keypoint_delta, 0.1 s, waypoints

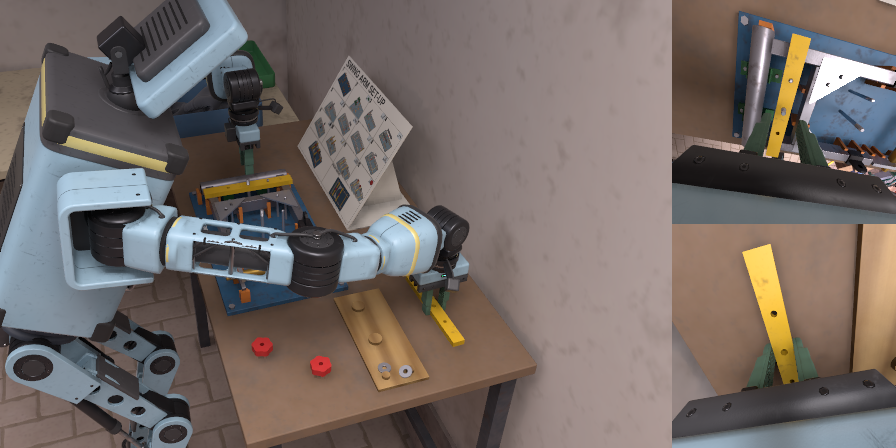R 227 1024 1092, 0 100 0, -93 0 -36, 26. L -199 900 1448, 0 100 0, 33 0 -95, 36. Base. Camera 1036, 1 60 80, 100 -2 0

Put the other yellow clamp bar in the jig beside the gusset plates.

R499475500477500493525500511 L494494526 B501499500
